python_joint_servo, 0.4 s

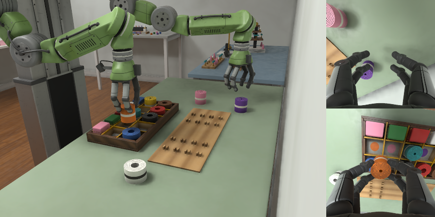R joints -19 -39 62 87 123 143 38, 359 -104 116, 0 0 -100, -25 97 0, 28, tips 19 -22 146, 18 23 146, -18 23 146, -18 -22 146. L joints 17 21 38 33 37 -113 -100, 588 357 79, 0 0 -100, 50 87 0, 50, tips 18 33 146, 18 -33 146, -18 -33 147, -18 33 147. Torso joints 828. Base. Camera 878 -755 439, -47 80 -38, 87 50 -3
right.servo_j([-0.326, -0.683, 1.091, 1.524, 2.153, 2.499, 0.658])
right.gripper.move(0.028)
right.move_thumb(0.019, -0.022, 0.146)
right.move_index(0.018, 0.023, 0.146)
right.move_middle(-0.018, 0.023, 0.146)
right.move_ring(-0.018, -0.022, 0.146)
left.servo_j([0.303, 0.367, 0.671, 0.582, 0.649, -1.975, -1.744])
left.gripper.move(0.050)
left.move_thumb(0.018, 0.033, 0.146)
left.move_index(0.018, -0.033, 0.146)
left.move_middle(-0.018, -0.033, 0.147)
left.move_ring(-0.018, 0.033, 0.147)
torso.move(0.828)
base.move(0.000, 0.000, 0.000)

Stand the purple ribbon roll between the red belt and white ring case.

right.servo_j([-0.327, -0.682, 1.091, 1.522, 2.152, 2.500, 0.657])
right.gripper.move(0.014)
right.move_thumb(0.019, -0.008, 0.141)
right.move_index(0.018, 0.003, 0.139)
right.move_middle(-0.018, 0.003, 0.139)
right.move_ring(-0.018, -0.003, 0.139)
left.servo_j([0.304, 0.367, 0.670, 0.583, 0.650, -1.974, -1.745])
left.move_middle(-0.018, -0.034, 0.147)
left.move_ring(-0.018, 0.034, 0.147)
base.move(-0.013, 0.019, -0.134)
